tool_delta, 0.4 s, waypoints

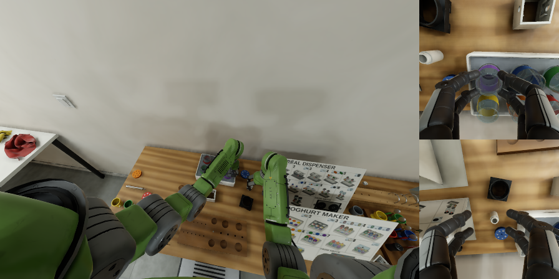R 255 734 282, 0 100 0, -98 0 22, 62, tips 18 -39 147, 18 39 146, -18 39 146, -18 -39 147. L 114 786 394, 0 100 0, -98 0 20, 29, tips 19 22 146, 18 -24 146, -18 -24 146, -18 23 146. Base. Camera 877, 0 77 64, 100 0 0

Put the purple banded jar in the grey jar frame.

R500500500500500500501t500500500i500500500m500500500r500500500 L500500501500500500502t500501500i500499500m500499500r500501500 B500500500
